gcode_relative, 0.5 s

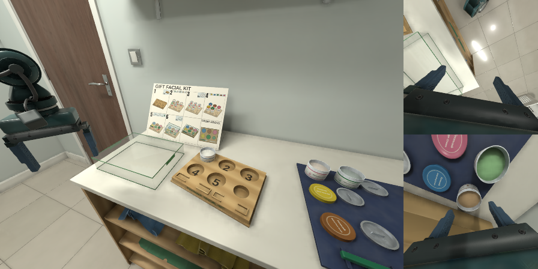R 375 -762 94, 9 -19 -98, 94 35 1, 80. L 399 350 174, 0 0 -100, -50 87 0, 110. Base. Camera 120 1 403, 87 1 -49, 1 -100 0

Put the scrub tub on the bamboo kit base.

T1 G91 G1 X-1.0 Y-0.6 Z-23.9
